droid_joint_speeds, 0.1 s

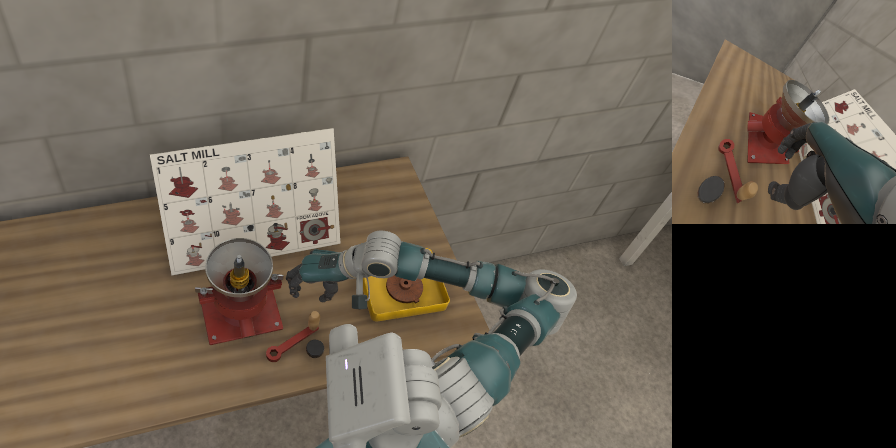R joints 17 74 -25 125 72 -49 1, 452 -207 907, 9 7 -99, 76 64 11, 42, tips 15 18 124, 23 75 125, 6 76 125, -10 40 66, -21 39 59. Torso joints 675. Base. Camera -87 302 2153, 42 -43 -80, -61 -78 10

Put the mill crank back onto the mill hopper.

[-0.05, -0.16, -0.19, -0.01, -0.48, -0.30, 0.36, 0.56, 0.000, 0.000, 0.000, 0.000, 0.000, 0.000, 0.000, 0.000, 0.000, 0.000, 0.000, 0.000, 0.000, 0.000, 0.000, 0.000, 0.000, 0.000, 0.00]
